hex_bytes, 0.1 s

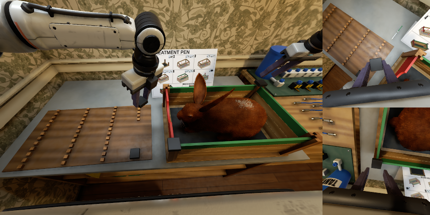R 556 313 489, -2 93 37, -100 0 -5, 51. L -85 322 311, -23 96 18, 65 1 76, 43. Base. Head -3 50. Camera 1340, 0 76 64, 100 0 0

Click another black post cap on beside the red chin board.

80080080080080080099783C93D82878D7F5945BD1800800800800800
